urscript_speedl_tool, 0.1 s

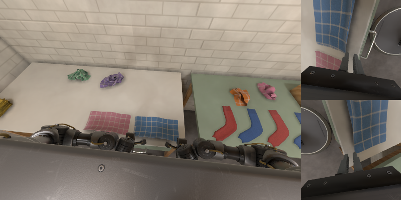R 177 758 144, 4 93 37, 10 -37 92, 14. L -114 758 177, 4 93 37, -10 38 -92, 14. Base. Head 6 57. Camera 1597, 0 84 54, 100 0 0

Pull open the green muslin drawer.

speedl(in_tool([-0.009, 0.028, -0.053, 0.00, -0.02, 0.31]), a=5) # right
rq_move(213) # right
speedl(in_tool([-0.011, -0.026, -0.058, 0.04, -0.01, -0.21]), a=5) # left
rq_move(213) # left
set_base([0.000, 0.000, 0.00])
set_head([0.00, 0.00])
